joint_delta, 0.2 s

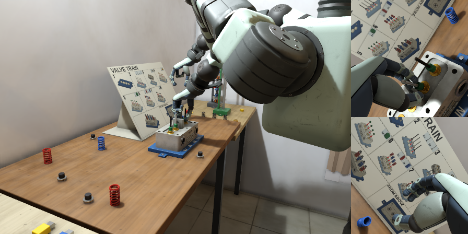R joints 121 23 46 69 31 -23 -59, 662 -153 191, 0 1 -100, 86 52 1, 34, tips 12 16 104, 20 63 105, 5 63 105, -8 34 55. L joints 128 -13 49 101 56 3 31, 494 -20 101, 0 0 -100, -98 -21 0, 15, tips 12 -26 104, 20 -54 105, 5 -54 105, -8 -34 54. Torso joints 713. Base. Camera -137 584 350, 72 -64 -27, -66 -75 3

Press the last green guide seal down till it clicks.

R500500500499500500500499t500500500i500500500m500500500r500500500 L497497499503501505506501t500500500i500500500m500500500r500500500 B500500500
